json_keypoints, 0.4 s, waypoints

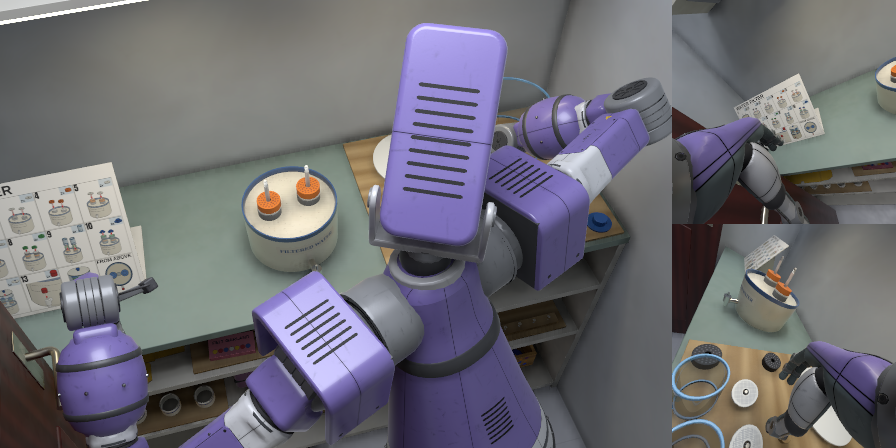R 361 -385 108, 2 1 -100, 85 53 2, 56, tips 15 11 124, 24 82 126, 6 82 125, -10 40 66. L 393 377 312, 0 0 -100, -100 0 0, 96, tips 15 12 123, 21 -106 124, 4 -106 125, -13 -107 122. Base. Camera -337 417 1307, 51 -36 -78, -61 -79 -3
{"right": {"points": [359.2, -386.6, 228.2, 329.1, -405.2, 107.5, 393.4, -365.1, 109.0], "thumb": [15.0, 11.4, 124.4], "index": [23.7, 81.8, 125.6], "middle": [6.5, 82.5, 125.5], "ring": [-10.0, 40.0, 65.5]}, "left": {"points": [392.7, 376.7, 432.5, 334.9, 376.6, 312.4, 450.9, 376.7, 312.5], "thumb": [15.0, 12.0, 123.1], "index": [21.1, -105.6, 124.2], "middle": [4.0, -106.2, 125.3], "ring": [-12.6, -106.9, 121.5]}, "base": [0.0, 0.0, 0.000]}

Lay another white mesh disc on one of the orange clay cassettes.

{"right": {"points": [320.6, -413.4, 181.1, 290.6, -432.4, 60.3, 354.7, -391.6, 61.9], "thumb": [15.1, 11.3, 124.4], "index": [23.5, 81.5, 125.6], "middle": [6.4, 82.6, 125.5], "ring": [-10.0, 39.8, 65.8]}, "left": {"points": [392.2, 376.0, 431.6, 334.2, 376.0, 311.7, 450.2, 376.0, 311.6]}, "base": [-0.1, 0.0, 0.000]}
